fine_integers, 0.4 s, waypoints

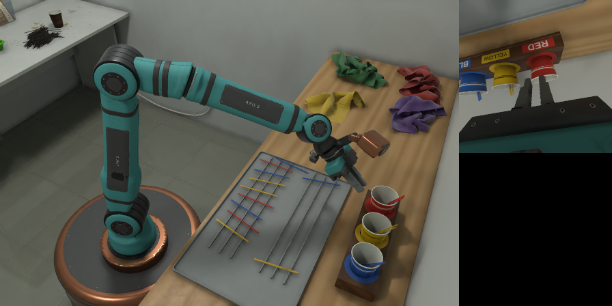R 630 517 125, 69 29 -66, -40 92 -1, 16. Camera 1030 -277 977, -59 46 -67, 61 79 0
63050,51739,12505,-4749,22510,1995,1569

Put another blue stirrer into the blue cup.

58373,54153,10245,-6896,25567,1720,1569
